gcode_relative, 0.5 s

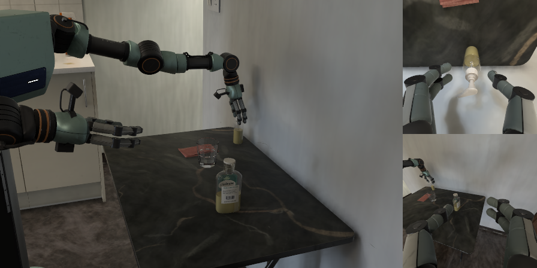R 618 -158 1125, 45 85 -27, 89 -45 5, 62, tips 0 -40 145, 12 39 147, -12 39 147. L 517 738 863, 17 13 -98, -65 76 -1, 66, tips 0 42 146, 12 -41 147, -12 -41 147. Camera 1106 -795 1427, -41 83 -36, 90 45 1

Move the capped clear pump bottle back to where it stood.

T1 G91 G1 X-0.2 Y0.4 Z0.2 A0.0 B0.0 C0.0 S62.3
T2 G91 G1 X-12.6 Y-9.7 Z69.4 A0.0 B0.0 C0.0 S66.5
